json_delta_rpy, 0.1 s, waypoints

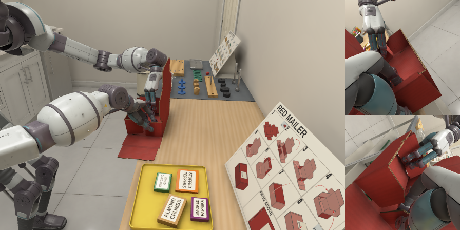R 729 -98 911, 57 0 -82, 7 100 6, 0, tips 22 48 152, 30 66 153, 6 67 154. L 713 128 898, 10 -10 -99, 6 99 -10, 32, tips 21 -36 156, 30 -89 157, 5 -88 157. Base. Camera 847 -1011 1460, -3 88 -47, 100 4 3

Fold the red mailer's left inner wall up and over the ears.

{"right": {"position": {"x": 1.2, "y": -1.2, "z": -3.3}, "rotation": {"roll": -0.1, "pitch": 0.2, "yaw": -0.3}, "thumb": {"thumb_x": 3.7, "thumb_y": 20.1, "thumb_z": -7.9}, "index": {"index_x": -0.9, "index_y": -12.7, "index_z": -5.6}, "middle": {"middle_x": 0.7, "middle_y": -11.2, "middle_z": -5.1}}, "left": {"position": {"x": -12.6, "y": 0.7, "z": -4.0}, "rotation": {"roll": 0.3, "pitch": 0.2, "yaw": 0.0}, "grip": 0.28, "thumb": {"thumb_x": 0.0, "thumb_y": 1.0, "thumb_z": 0.0}, "index": {"index_x": 0.0, "index_y": 0.0, "index_z": -1.0}, "middle": {"middle_x": 0.1, "middle_y": 0.7, "middle_z": 0.3}}, "base": {"forward": -0.4, "left": -0.2, "turn_left": 0.0}}
